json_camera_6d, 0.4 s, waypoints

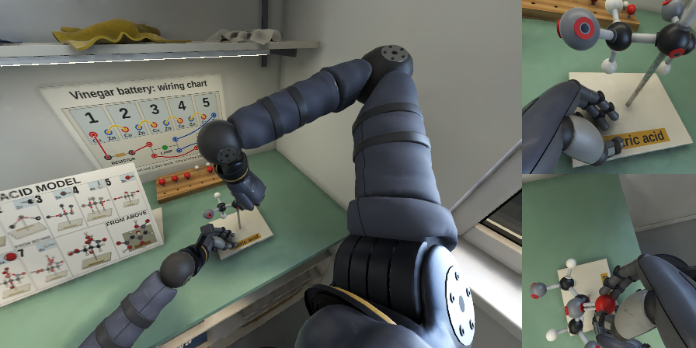R -55 55 481, -42 34 84, 84 50 22, 20, tips 14 29 123, 23 62 125, 5 65 125, -10 43 56, -22 42 51. L -101 228 598, 68 35 64, 50 41 -76, 18, tips 15 -28 124, 24 -65 126, 5 -58 123, -10 -40 66, -21 -39 59. Base. Head -42 38. Camera 583, 0 -79 -62
{"right": {"position": [-0.055, 0.055, 0.481], "rotation": [0.343, -0.797, 0.497, 0.841, 0.496, 0.216], "gripper": 0.020, "thumb": [0.014, 0.029, 0.123], "index": [0.023, 0.062, 0.125], "middle": [0.005, 0.065, 0.125], "ring": [-0.010, 0.043, 0.056], "little": [-0.022, 0.042, 0.051]}, "left": {"position": [-0.101, 0.228, 0.598], "rotation": [0.528, -0.843, -0.104, 0.504, 0.410, -0.760], "gripper": 0.018, "thumb": [0.015, -0.028, 0.124], "index": [0.024, -0.065, 0.126], "middle": [0.005, -0.058, 0.123], "ring": [-0.010, -0.040, 0.066], "little": [-0.021, -0.039, 0.059]}, "base": [0.000, 0.000, 0.000], "head": [-0.732, 0.669]}

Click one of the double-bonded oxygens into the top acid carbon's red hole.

{"right": {"position": [-0.055, 0.056, 0.484], "rotation": [0.346, -0.798, 0.494, 0.838, 0.500, 0.221], "gripper": 0.007, "thumb": [0.014, 0.027, 0.124], "index": [0.023, 0.063, 0.125], "middle": [0.005, 0.066, 0.126], "ring": [-0.010, 0.043, 0.056], "little": [-0.022, 0.042, 0.051]}, "left": {"position": [-0.101, 0.247, 0.606], "rotation": [0.519, -0.852, -0.071, 0.506, 0.373, -0.777], "gripper": 0.027, "thumb": [0.015, -0.028, 0.124], "index": [0.024, -0.065, 0.126], "middle": [0.002, -0.075, 0.130], "ring": [-0.010, -0.040, 0.066], "little": [-0.021, -0.039, 0.060]}, "base": [0.000, 0.000, -0.001], "head": [-0.714, 0.669]}
